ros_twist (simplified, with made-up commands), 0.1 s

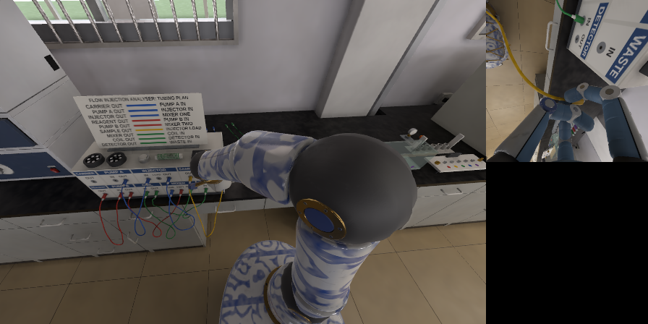R 418 178 206, 43 -14 -89, 85 -26 46, 14, tips 0 28 102, 8 0 128, -8 0 128. Base. Head -5 47. Camera 19 144 747, 68 -6 -73, -9 -100 0

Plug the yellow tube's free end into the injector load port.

twist: {linear: {x: -0.071, y: 0.200, z: 0.115}, angular: {x: 0.00, y: -0.04, z: 0.41}}
gripper: {position: 0.012}
thumb: {thumb_x: 0.000, thumb_y: 0.000, thumb_z: 0.000}
index: {index_x: 0.000, index_y: 0.000, index_z: 0.000}
middle: {middle_x: 0.000, middle_y: 0.000, middle_z: 0.000}
cmd_vel: {linear: {x: 0.000, y: 0.000}, angular: {z: 0.00}}
head: {pan: 0.00, tilt: 0.00}
